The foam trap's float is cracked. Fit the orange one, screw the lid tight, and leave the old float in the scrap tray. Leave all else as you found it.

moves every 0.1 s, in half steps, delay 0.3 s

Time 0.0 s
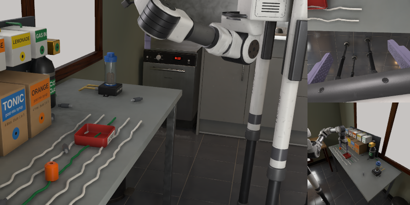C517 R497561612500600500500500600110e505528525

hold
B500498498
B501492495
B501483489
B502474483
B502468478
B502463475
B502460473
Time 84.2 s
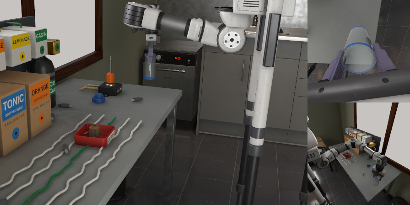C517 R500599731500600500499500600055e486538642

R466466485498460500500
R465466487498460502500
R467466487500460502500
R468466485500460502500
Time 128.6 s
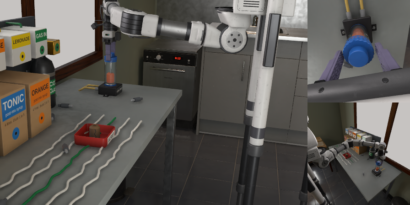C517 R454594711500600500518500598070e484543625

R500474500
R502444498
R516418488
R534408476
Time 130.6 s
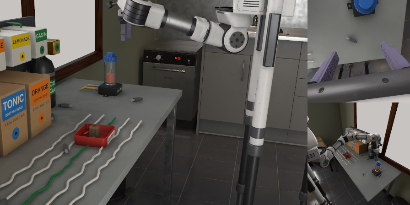C517 R473569698500600500519500598085e487531611

hold
hold
hold
hold
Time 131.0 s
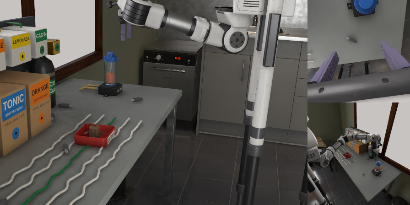C517 R473569698500600500519500598085e487531611

done
